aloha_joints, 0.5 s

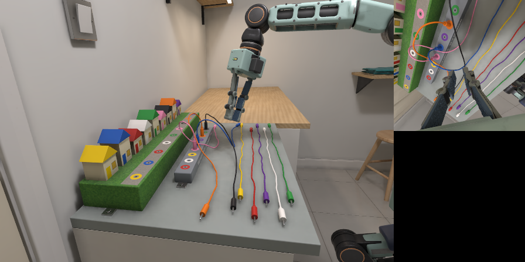R joints 6 22 -9 66 21 82 30, 601 -33 128, 24 25 -94, -66 -66 -35, 21. Torso joints 43. Base. Camera 559 659 303, 21 -93 -31, -98 -21 -5
[0.101, 0.383, -0.152, 1.143, 0.362, 1.439, 0.530, 0.15, 0.043, 0.000, 0.000, 0.000]

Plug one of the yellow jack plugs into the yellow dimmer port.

[0.044, 0.483, -0.116, 1.085, 0.591, 1.608, 1.067, 0.15, 0.043, 0.000, 0.000, 0.000]
